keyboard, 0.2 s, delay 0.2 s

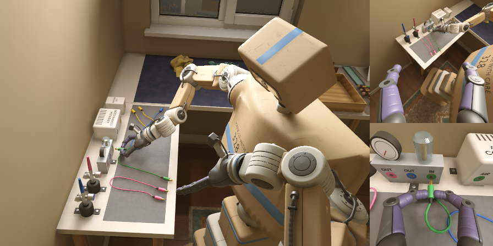R -222 913 930, -80 60 1, 1 0 100, 7, tips 0 -13 129, 0 11 130. L 74 556 502, -41 71 57, 69 -18 71, 126, tips 0 75 146, 0 -74 147. Base. Camera 945, 4 63 78, 100 -6 0

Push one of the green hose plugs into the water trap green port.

R> a5 r1 x7 thumb 0 2 -1 index 0 -2 -1
